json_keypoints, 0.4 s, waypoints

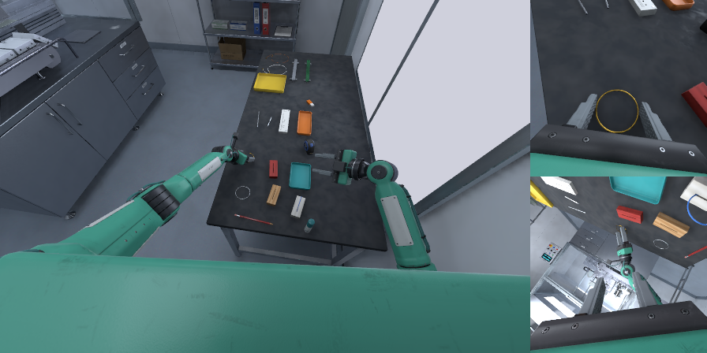R 575 -167 250, 49 75 -45, -76 12 -63, 44. L 793 128 16, 58 -40 -71, -57 -82 0, 68. Camera 126 2 817, 56 3 -83, 4 -100 0
{"right": {"points": [516.3, -257.0, 303.6, 599.4, -171.0, 270.2, 550.5, -163.4, 229.6]}, "left": {"points": [724.4, 176.1, 100.9, 768.1, 91.5, 15.6, 818.9, 163.9, 15.6]}}

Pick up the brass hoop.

{"right": {"points": [522.6, -245.7, 303.2, 603.0, -157.2, 269.7, 556.0, -153.8, 226.6]}, "left": {"points": [717.3, 176.5, 124.7, 759.6, 89.3, 43.7, 808.0, 151.7, 40.4]}}
